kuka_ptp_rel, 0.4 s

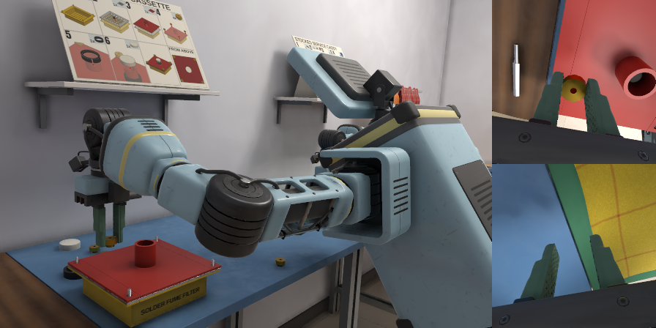R joints 132 51 -88 130 -80 94 -96, 397 -199 91, 0 -1 -100, -9 -100 1, 35. L joints 117 92 -64 91 90 -110 0, 384 620 148, 0 1 -100, 0 -100 -1, 24. Torso joints 306. Base. Camera -293 997 410, 66 -74 -15, -74 -67 4

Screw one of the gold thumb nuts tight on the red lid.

R: PTP_REL {A1 0.04, A2 0.00, A3 0.03, A4 -0.04, A5 0.05, A6 0.03, A7 -0.03}
L: PTP_REL {A1 6.34, A2 9.62, A3 -6.30, A4 6.63, A5 2.08, A6 0.19, A7 -2.70}
L: GRIP(18.7)
